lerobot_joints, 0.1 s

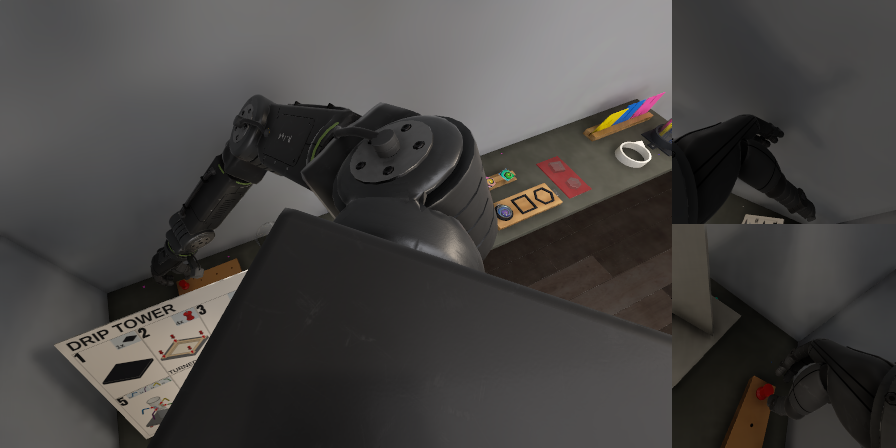R joints 59 34 -114 62 58 -5 27, 537 -196 71, -1 1 -100, 83 56 0, 25, tips 13 21 104, 20 58 105, 5 59 105, -8 33 55, -18 32 49. L joints 159 12 -124 118 -81 76 7, 470 54 661, 71 -27 -64, -20 -96 19, 81, tips 13 10 103, 18 -89 104, 3 -90 105, -11 -90 102, -24 -88 86. Torso joints 919. Base. Head -69 59. Camera 80 -63 813, 18 -48 -86, -93 -36 0
{"right_j1.pos": 58.6, "right_j2.pos": 33.8, "right_j3.pos": -114.2, "right_j4.pos": 62.4, "right_j5.pos": 58.4, "right_j6.pos": -5.1, "right_j7.pos": 26.6, "right_grip.pos": 31, "right_thumb_x.pos": 12.6, "right_thumb_y.pos": 21.1, "right_thumb_z.pos": 104.0, "right_index_x.pos": 20.2, "right_index_y.pos": 58.2, "right_index_z.pos": 105.0, "right_middle_x.pos": 5.3, "right_middle_y.pos": 58.6, "right_middle_z.pos": 104.8, "right_ring_x.pos": -7.8, "right_ring_y.pos": 33.5, "right_ring_z.pos": 54.9, "right_little_x.pos": -17.5, "right_little_y.pos": 32.3, "right_little_z.pos": 49.5, "left_j1.pos": 159.1, "left_j2.pos": 12.2, "left_j3.pos": -123.9, "left_j4.pos": 118.4, "left_j5.pos": -80.6, "left_j6.pos": 76.2, "left_j7.pos": 7.0, "left_grip.pos": 100, "left_thumb_x.pos": 12.7, "left_thumb_y.pos": 10.3, "left_thumb_z.pos": 103.3, "left_index_x.pos": 17.7, "left_index_y.pos": -89.0, "left_index_z.pos": 104.3, "left_middle_x.pos": 3.4, "left_middle_y.pos": -89.5, "left_middle_z.pos": 105.3, "left_ring_x.pos": -10.5, "left_ring_y.pos": -90.1, "left_ring_z.pos": 102.1, "left_little_x.pos": -23.6, "left_little_y.pos": -87.9, "left_little_z.pos": 85.7, "t1.pos": 919.0, "forward.pos": 0.0, "left.pos": 0.0, "turn_left.pos": 0.0, "pan.pos": -68.7, "tilt.pos": 59.1}

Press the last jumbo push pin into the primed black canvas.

{"right_j1.pos": 58.5, "right_j2.pos": 31.7, "right_j3.pos": -116.5, "right_j4.pos": 59.2, "right_j5.pos": 60.3, "right_j6.pos": -3.3, "right_j7.pos": 26.3, "right_grip.pos": 31, "right_thumb_x.pos": 12.7, "right_thumb_y.pos": 20.0, "right_thumb_z.pos": 103.9, "right_index_x.pos": 20.2, "right_index_y.pos": 58.2, "right_index_z.pos": 105.0, "right_middle_x.pos": 5.3, "right_middle_y.pos": 57.9, "right_middle_z.pos": 104.8, "right_ring_x.pos": -7.9, "right_ring_y.pos": 33.5, "right_ring_z.pos": 54.9, "right_little_x.pos": -17.4, "right_little_y.pos": 32.3, "right_little_z.pos": 49.6, "left_j1.pos": 159.1, "left_j2.pos": 12.3, "left_j3.pos": -123.9, "left_j4.pos": 118.5, "left_j5.pos": -80.5, "left_j6.pos": 76.2, "left_j7.pos": 7.0, "left_grip.pos": 100, "left_thumb_x.pos": 12.7, "left_thumb_y.pos": 10.3, "left_thumb_z.pos": 103.3, "left_index_x.pos": 17.7, "left_index_y.pos": -89.0, "left_index_z.pos": 104.3, "left_middle_x.pos": 3.4, "left_middle_y.pos": -89.5, "left_middle_z.pos": 105.3, "left_ring_x.pos": -10.5, "left_ring_y.pos": -90.1, "left_ring_z.pos": 102.1, "left_little_x.pos": -23.6, "left_little_y.pos": -87.9, "left_little_z.pos": 85.7, "t1.pos": 919.0, "forward.pos": 0.1, "left.pos": 0.0, "turn_left.pos": 0.0, "pan.pos": -68.5, "tilt.pos": 59.1}
